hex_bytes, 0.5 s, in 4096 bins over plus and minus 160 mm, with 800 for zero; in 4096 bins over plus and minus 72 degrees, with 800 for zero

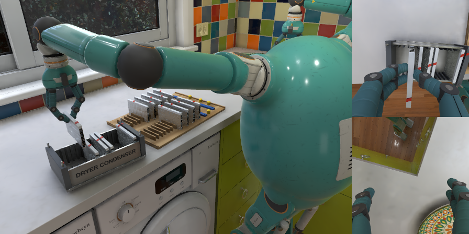R 516 324 1287, -1 100 0, -90 -1 43, 126, tips 0 -75 146, 12 74 147, -12 74 147. L -320 341 716, 0 100 0, 77 0 64, 5, tips 0 12 145, 12 -10 146, -12 -11 146. Base. Camera 525, -1 45 89, 100 3 0

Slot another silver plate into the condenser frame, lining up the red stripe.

8008008008008008000008008008008008008008008008007E169A8097FF7FB811FFF8008008008008008008008117F6800800800
